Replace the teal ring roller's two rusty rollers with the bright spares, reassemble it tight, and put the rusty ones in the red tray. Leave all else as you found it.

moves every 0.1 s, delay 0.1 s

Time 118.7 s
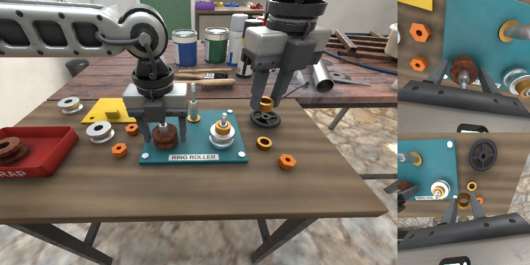C544 R532548320500600500598500521031e596507290 L481571319500600500600500501070e412512298 E500543

L500500500500500500460
L500500500500500500460
L500500500500500500490
L500500500500500500490
L500500500500500500490
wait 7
L500501500
hold
hold
L500488500
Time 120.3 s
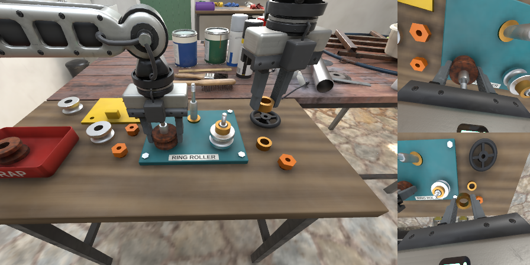C544 R532548320500600500598500521031e596507290 L481571319500600500600500501056e412512298 E500543

L500475500
L500465500
L500462500
L501462500
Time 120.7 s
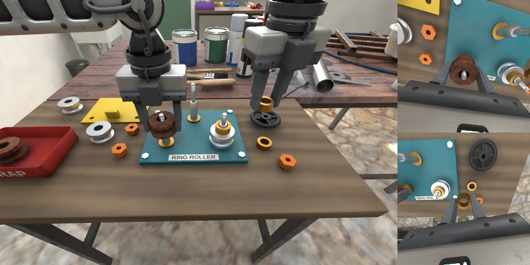C544 R532548320500600500598500521031e596507290 L481558319500600500600500501056e412507296 E500543

L498465500500499500500e502483493
L484472498500493500500e490486488
L468480497500486500500e475494482
L456494496500482500500e465503478
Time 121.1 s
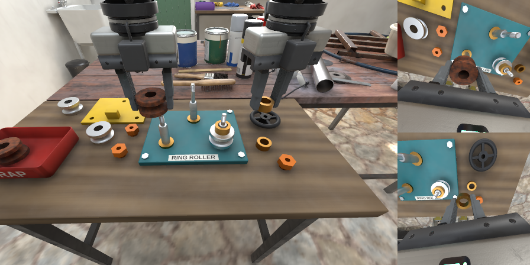C544 R532548320500600500598500521031e596507290 L474546319500600500599500512056e408502291 E500543

L451507495500481500500e462510476
L450513494500482500500e461514473
L450513494500482501500e463516471
L450513495500482501500e467517470
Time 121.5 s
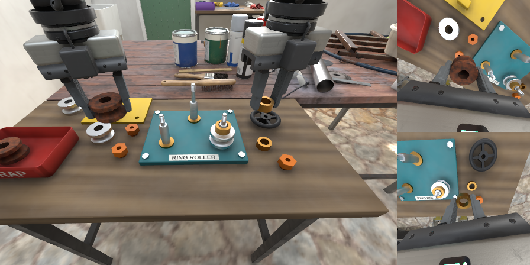C544 R532548320500600500598500521031e597507290 L452551316500600500592500540056e391508279 E500543

L450514495500482500500e470518468
L450514495500482500500
L450514495500482501500
L450513495499484501500
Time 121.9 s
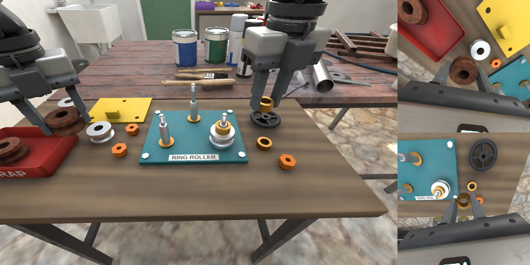C544 R532548320500600500598500521031e597507290 L429558314500600500577500564056e378517265 E500543

L453513495499487500500
L462510495500492500500
L472506497
L486502499
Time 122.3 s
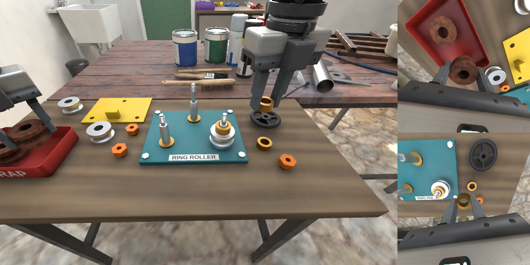C544 R532548320500600500598500521031e597507290 L412563312500600500568500573056e373524254 E500543

hold
hold
hold
L500498500
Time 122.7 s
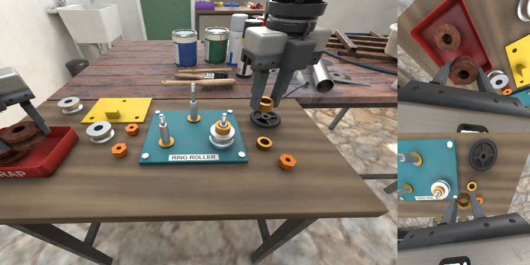C544 R532548320500600500598500521031e597507290 L411563312500600500568500573056e373524253 E500543

L500500500
L501504500
L502508500
L501510500
L500513499
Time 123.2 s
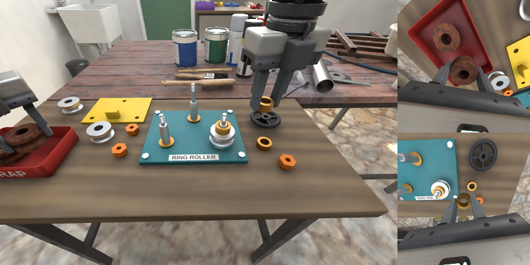C544 R532548320500600500598500521031e596507290 L412566312500600500568500573056e373525253 E500543

L500515499
L500516500
L500515500
L500510500
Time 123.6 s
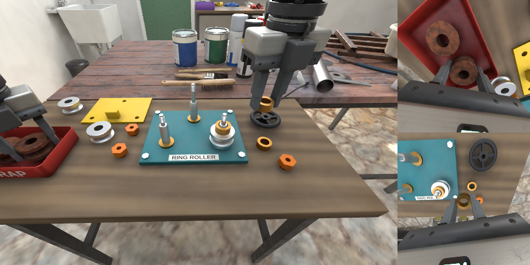C544 R532548320500600500598500521031e597507290 L412573312500600500568500573056e372527252 E500543

hold
hold
L500499500
hold
hold
hold
L500498500
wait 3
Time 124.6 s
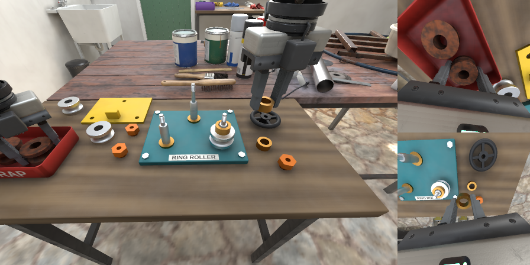C544 R532548320500600500598500521031e596507290 L411575312500600500568500573056e372527252 E500543

L500499500500500500512
L500500500
hold
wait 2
L500496500
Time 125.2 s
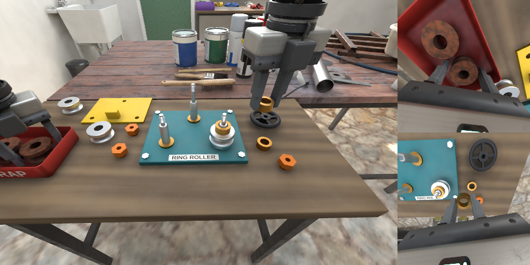C544 R532548320500600500598500521031e596507290 L411575312500600500568500573068e372527252 E500543

L501488500
L501481500
L500477500
L498478510500503500500
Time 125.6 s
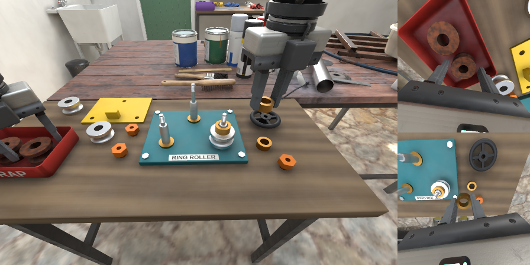C544 R532548320500600500598500521031e596507290 L412567312500600500569500573068e373526253 E500543

L494480527500506500500
L492486540500508500500
L491494547500509500500
L490498549500509500500e518488534
